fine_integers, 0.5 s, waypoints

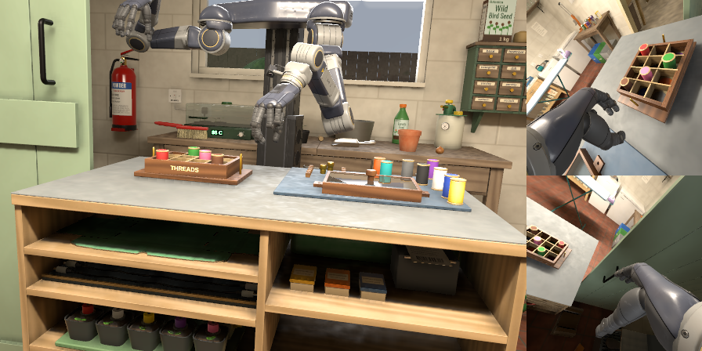R 404 -311 1280, 0 0 -100, 100 0 0, 96, tips 15 -12 123, 21 106 124, 4 106 125, -13 107 122, -28 104 102. L 557 197 1011, 0 0 -100, -91 41 -1, 39, tips 15 -20 125, 24 -74 126, 6 -75 126, -10 -40 66, -22 -39 60. Base. Camera 1576 576 1115, -92 -35 -18, -36 93 5
40431,-31052,127953,-22201,-22197,-12,9600,1496,-1206,12306,2111,10567,12423,396,10634,12532,-1254,10670,12162,-2813,10437,10222,55653,19694,101063,-17067,26366,-92,3931,1451,-1991,12458,2371,-7384,12564,603,-7460,12572,-981,-3991,6583,-2154,-3887,5965,0,0,0

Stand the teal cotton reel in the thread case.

40455,-31049,127952,-22203,-22196,16,9600,1492,-1200,12307,2112,10562,12425,393,10631,12533,-1256,10666,12164,-2815,10434,10224,47708,37160,100443,-18921,25115,-41,3890,1461,-1986,12460,2367,-7388,12562,600,-7466,12569,-985,-3982,6581,-2152,-3892,5970,16,18,3
